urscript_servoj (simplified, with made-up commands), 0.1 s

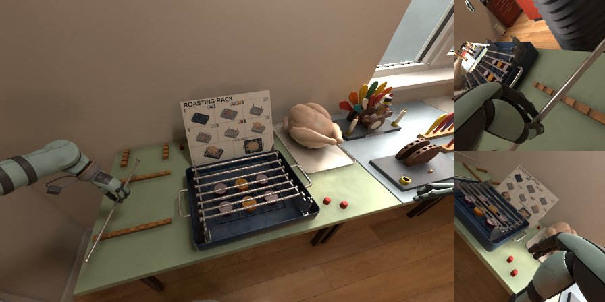R joints 16 67 10 104 123 -93 9, 441 -366 253, -5 19 -98, 76 64 9, 80, tips 12 -7 104, 17 85 105, 3 85 106. L joints 3 89 -17 91 144 -78 -66, 348 479 119, -4 9 -100, -22 97 10, 5, tips 13 -30 104, 18 -48 103, 3 -47 103. Torso joints 261. Base. Head 16 37. Camera 132 24 634, 70 22 -68, 27 -96 -3
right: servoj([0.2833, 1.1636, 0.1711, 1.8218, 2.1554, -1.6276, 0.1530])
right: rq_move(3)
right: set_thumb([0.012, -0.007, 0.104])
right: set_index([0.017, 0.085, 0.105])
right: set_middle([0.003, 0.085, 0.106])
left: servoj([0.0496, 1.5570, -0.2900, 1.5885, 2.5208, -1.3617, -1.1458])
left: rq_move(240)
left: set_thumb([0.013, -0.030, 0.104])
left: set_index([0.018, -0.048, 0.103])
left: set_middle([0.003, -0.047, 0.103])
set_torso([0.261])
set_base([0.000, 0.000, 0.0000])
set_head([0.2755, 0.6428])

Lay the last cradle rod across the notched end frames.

right: servoj([0.2838, 1.1644, 0.1725, 1.8217, 2.1559, -1.6278, 0.1539])
right: set_thumb([0.012, -0.007, 0.105])
left: servoj([0.1307, 1.5389, -0.3323, 1.7350, 2.4768, -1.4008, -1.0741])
left: rq_move(255)
left: set_thumb([0.014, -0.041, 0.101])
left: set_index([0.017, -0.042, 0.101])
left: set_middle([0.003, -0.042, 0.100])
set_torso([0.260])
set_base([0.000, 0.000, 0.0003])
